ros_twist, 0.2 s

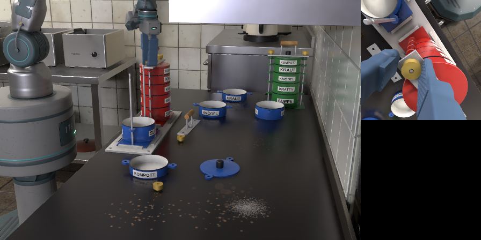R 471 0 238, -4 6 -100, -53 84 7, 31. Base. Camera 770 -1426 505, -12 94 -32, 99 13 0

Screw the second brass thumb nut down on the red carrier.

twist: {linear: {x: -0.009, y: 0.001, z: -0.002}, angular: {x: -0.02, y: 0.01, z: 0.51}}
gripper: {position: 0.035}
cmd_vel: {linear: {x: 0.000, y: 0.000}, angular: {z: 0.00}}
